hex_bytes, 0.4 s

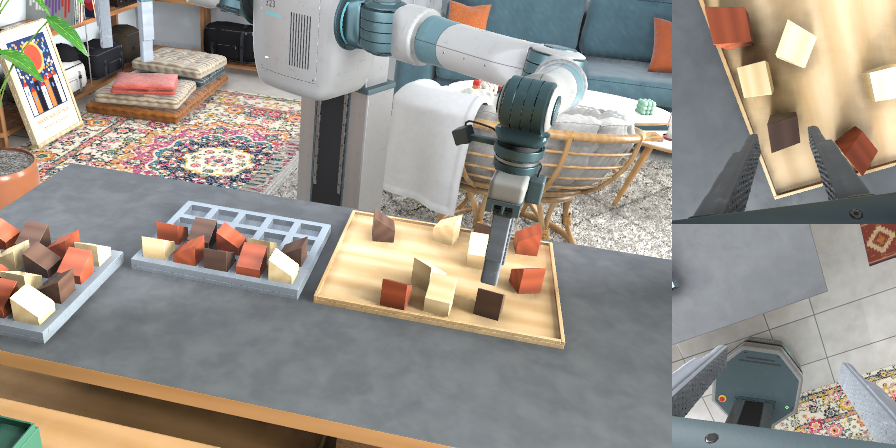R -408 363 1398, 0 100 0, -77 0 64, 128. L 281 528 889, 0 100 0, 37 0 93, 56. Base. Camera 620, 3 47 88, 100 -7 0

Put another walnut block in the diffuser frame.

8008008008008008000007F57FF80C800800800905800800800
